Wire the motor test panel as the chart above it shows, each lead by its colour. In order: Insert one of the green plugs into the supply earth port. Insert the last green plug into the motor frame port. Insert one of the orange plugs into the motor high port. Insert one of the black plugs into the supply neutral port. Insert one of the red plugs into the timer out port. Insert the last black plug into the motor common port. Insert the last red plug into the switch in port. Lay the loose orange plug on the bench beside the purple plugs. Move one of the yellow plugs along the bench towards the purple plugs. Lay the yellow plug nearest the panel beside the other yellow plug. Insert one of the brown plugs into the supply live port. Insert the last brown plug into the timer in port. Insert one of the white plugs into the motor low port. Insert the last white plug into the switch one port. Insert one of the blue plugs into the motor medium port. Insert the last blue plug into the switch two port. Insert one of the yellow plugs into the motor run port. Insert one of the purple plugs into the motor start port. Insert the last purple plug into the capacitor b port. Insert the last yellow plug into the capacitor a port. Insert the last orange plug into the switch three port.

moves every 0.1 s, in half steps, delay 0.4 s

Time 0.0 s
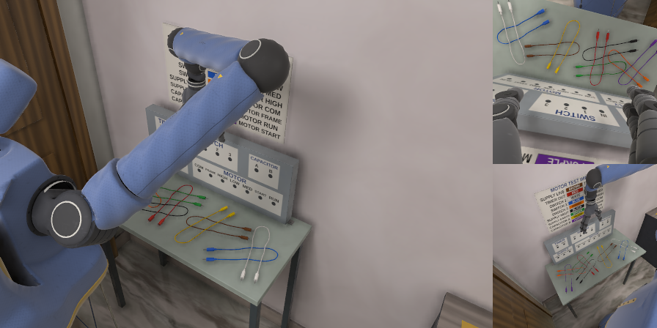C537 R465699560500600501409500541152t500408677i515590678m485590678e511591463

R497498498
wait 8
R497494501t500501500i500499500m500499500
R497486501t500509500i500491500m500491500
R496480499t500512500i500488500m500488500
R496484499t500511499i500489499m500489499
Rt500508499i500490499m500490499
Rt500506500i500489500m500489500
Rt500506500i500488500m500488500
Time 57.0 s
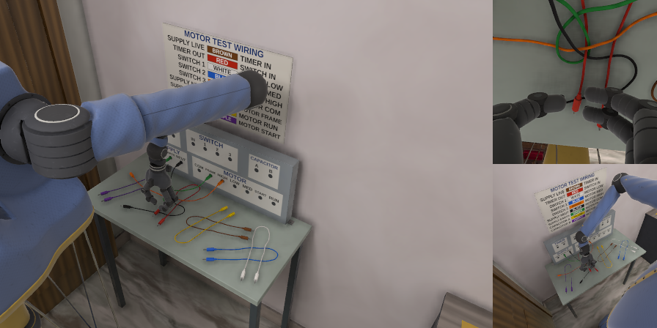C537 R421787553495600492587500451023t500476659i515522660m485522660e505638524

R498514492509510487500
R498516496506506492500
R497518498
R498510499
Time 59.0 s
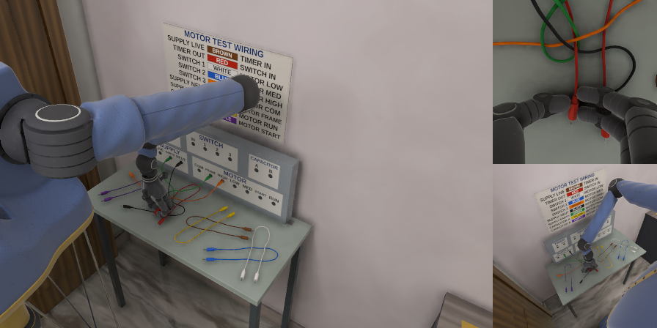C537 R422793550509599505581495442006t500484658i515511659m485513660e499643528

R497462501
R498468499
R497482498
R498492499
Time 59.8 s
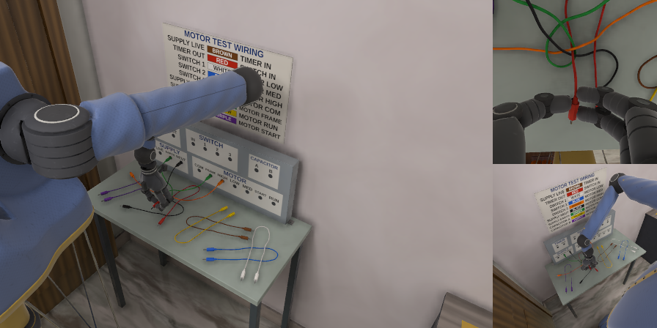C537 R422783550509599505581496441005t500485658i515511659m485513660e501637527

R498434513499528502500t500518489i500485492m500484492e511456495
R498414518499538502500t500518488m500484491
R496398524498552503500
R495398528495564504500
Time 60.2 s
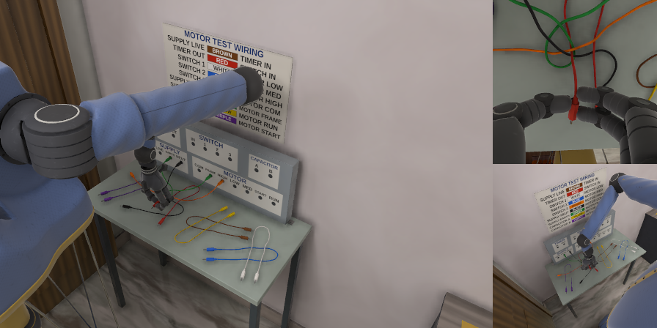C537 R422780551509600504578496438005t500485658i515511659m485513659e502634527

R492416529497570505500e510460490
R492440526498572503500
R491462523498572506500
R490474525501574506500
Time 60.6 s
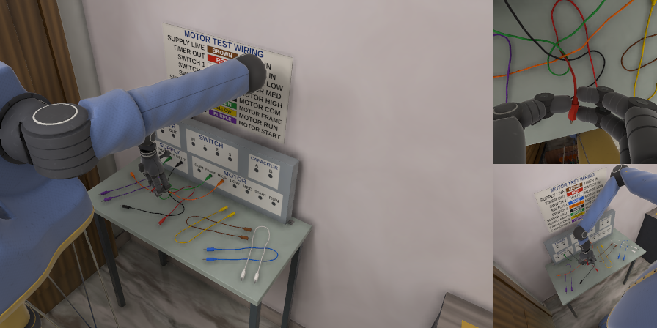C537 R421761556507600501553497415004t500485658i515511659m485512659e504622525

R490480522501574506500
R488480521501574506500e515508486
R488480521502574504500e512506489
R488478521505572503500e513508487
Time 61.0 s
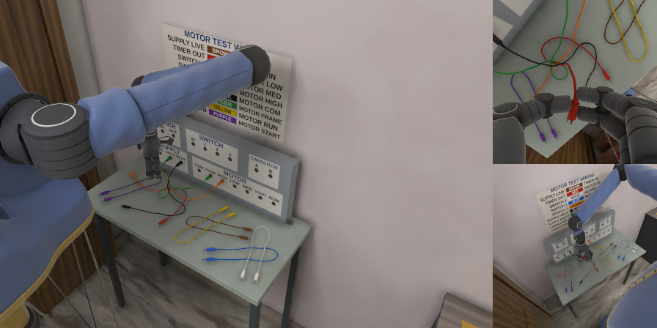C537 R420749562502600497501497400004t500485658i515511659m485512659e507620523

R488478521505572503500e511512488
R490480522505574503500e510510490
R490480522506574502500
R488480521506572502500
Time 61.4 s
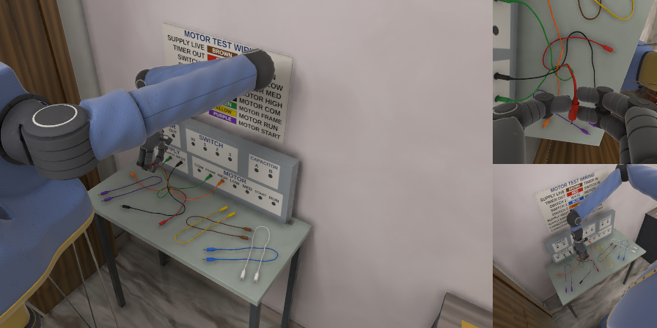C537 R418745567497600499446498416004t500485658i515511659m485512659e509621521

R485478521507574500500
R486482520506574499500
R491480528506574499500
R497482539504572498500
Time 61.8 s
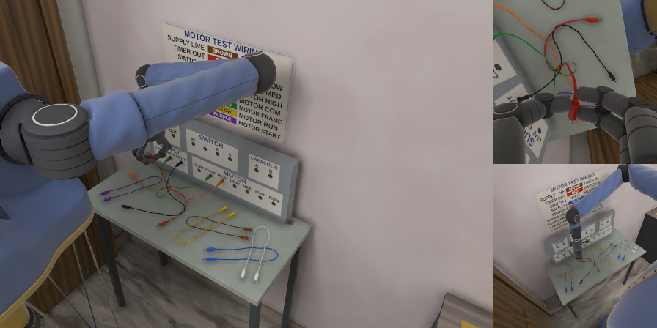C537 R416741572496600506409499458004t500485658i515511659m485512659e509623520

R514486565504564498500
R528494587502554497500
R534506581501536498500
R529516564500518500500
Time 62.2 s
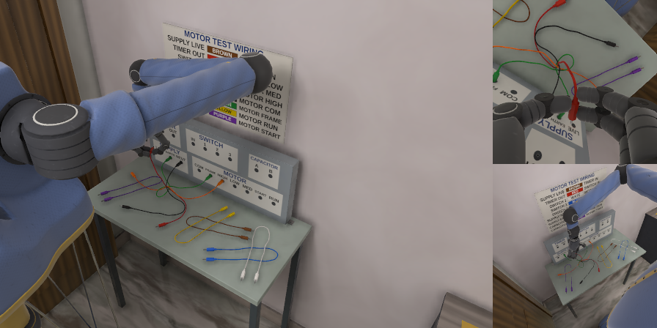C537 R414737578501599512401499513004t500485658i515511659m485512659e505624525

R526518544
R517516528
R507510515503500499500
hold
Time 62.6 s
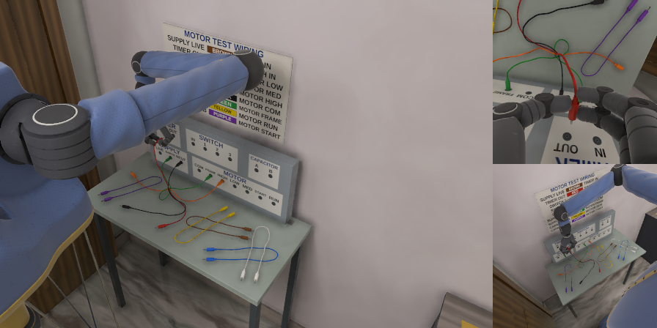C537 R420738595506599511411500546004t500485658i515511659m485512659e501625529

hold
hold
R497498498501500498500
hold
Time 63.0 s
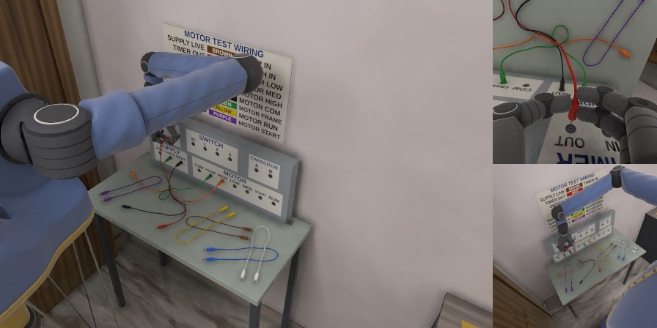C537 R424741601506599511412500548004t500485658i515511659m485512659e500627529

R501496503e500496500
R503496509e498482503
R503498509e497478508
R502500508e495482507
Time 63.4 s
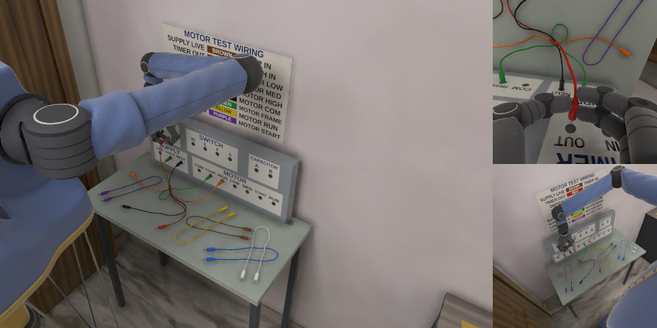C537 R424741601506599512412500548004t500485658i515511659m485512659e500627529

R503502509e494480505
R504506508e497488505
R505500511
R503500509
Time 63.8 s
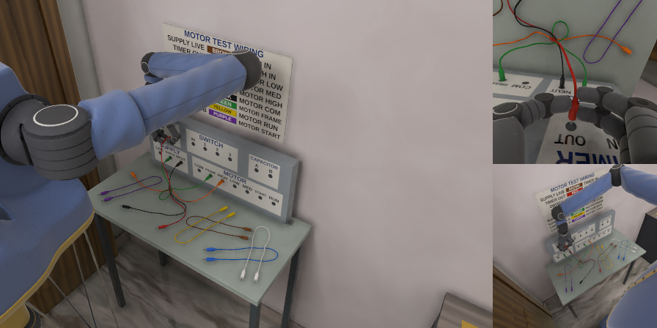C537 R425741603507599512412500548004t500485658i515511659m485512659e499622530

R507496512e495478504
R508496513
R507496515
R510496517
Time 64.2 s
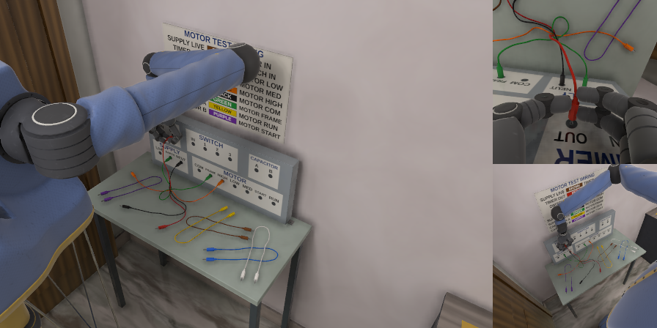C537 R426743605507599512412500548004t500485658i515511659m485512659e498620531

hold
R505496511
hold
hold
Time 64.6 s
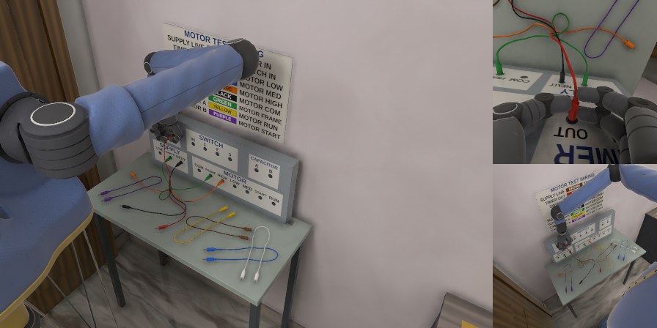C537 R428742607507599512412500548004t500485658i515511659m485512659e497617532

hold
hold
hold
hold
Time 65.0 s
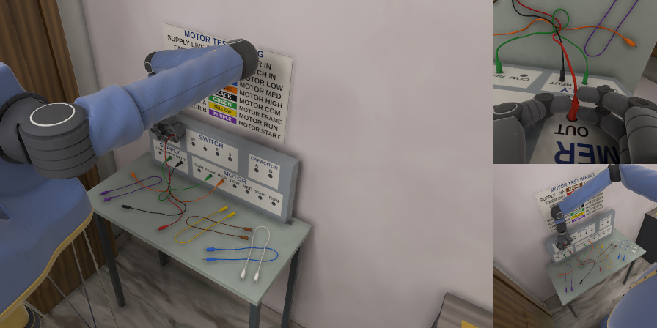C537 R428742607507599512412500548004t500485657i515511659m485512659e497617532

hold
hold
R503496507
R501496503t500514492i500490494m500488494
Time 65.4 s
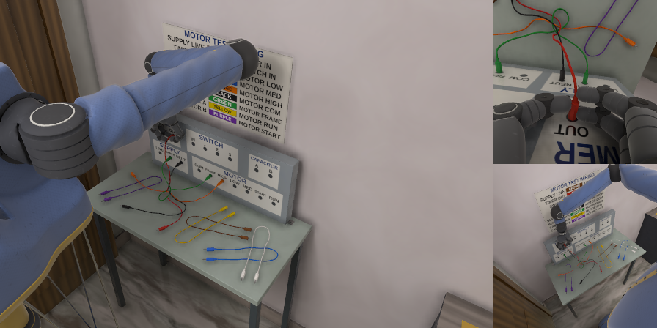C537 R428742607507599512412500548004t500485657i515511659m485512659e497617532

R499496502t500504497i500499498m500498498
R498498499t500496500i500507500m500505500
R498496499t500495501i500508501m500507501
R498492499t500495501i500508501m500506501
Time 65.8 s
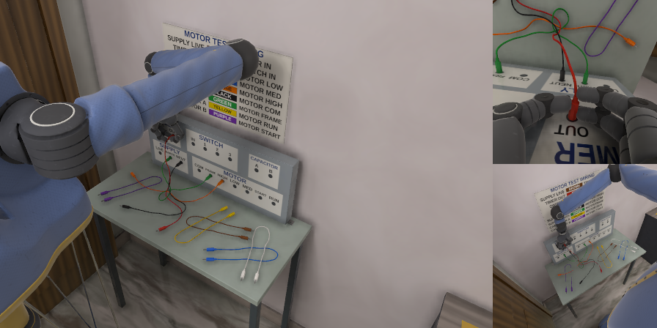C537 R428742607507599512412500548004t500485658i515511659m485512659e498617532

R495480497t500497501i500504501
R491466489500498500500t500497500i500503500m500504500
R479460471500492500500m500502500
R465462452500486500500e510478490
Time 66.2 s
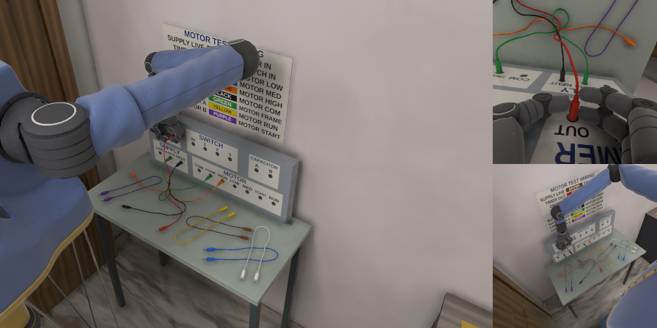C537 R428742607507599512412500548014t500481658i515517660m485518660e498617532

R449476429498478499500e508482491
R437492411498468499500e507492493
R434512409498452499500e505506496
R438530414497440501500e504520498
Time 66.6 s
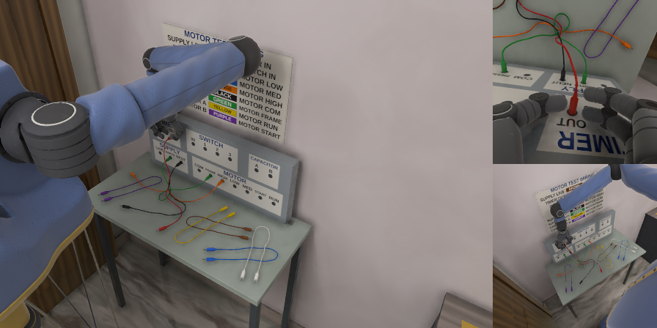C537 R425736603506599513410500544021t500478658i515521660m485521660e499612530

R446546430497434501500e507530497
R456556443497430501500e503540499
R461560454497428501500
R464560454497428501500e502540501
